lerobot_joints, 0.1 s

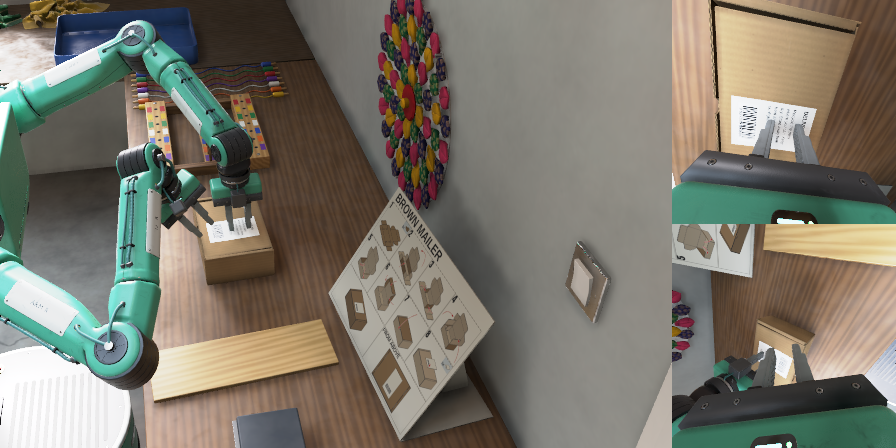R joints 79 46 -54 128 73 -103 135, 524 -179 992, 49 13 -86, -76 -42 -49, 24. L joints 114 5 -117 80 117 -72 157, 615 -47 887, 3 0 -100, 100 2 3, 29. Torso joints 484. Base. Camera 477 -1476 1963, 20 77 -60, 97 -23 3
{"right_j1.pos": 79.5, "right_j2.pos": 46.2, "right_j3.pos": -53.8, "right_j4.pos": 128.0, "right_j5.pos": 73.5, "right_j6.pos": -102.8, "right_j7.pos": 135.2, "right_grip.pos": 22, "left_j1.pos": 114.3, "left_j2.pos": 5.1, "left_j3.pos": -116.7, "left_j4.pos": 80.5, "left_j5.pos": 117.3, "left_j6.pos": -71.6, "left_j7.pos": 156.9, "left_grip.pos": 26, "t1.pos": 484.1, "forward.pos": 0.0, "left.pos": 0.0, "turn_left.pos": 0.0}

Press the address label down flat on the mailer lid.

{"right_j1.pos": 80.5, "right_j2.pos": 51.8, "right_j3.pos": -50.9, "right_j4.pos": 120.9, "right_j5.pos": 86.4, "right_j6.pos": -102.0, "right_j7.pos": 126.2, "right_grip.pos": 22, "left_j1.pos": 114.1, "left_j2.pos": 5.0, "left_j3.pos": -116.8, "left_j4.pos": 80.5, "left_j5.pos": 117.3, "left_j6.pos": -71.5, "left_j7.pos": 156.9, "left_grip.pos": 26, "t1.pos": 484.5, "forward.pos": 0.1, "left.pos": -0.2, "turn_left.pos": 0.0}
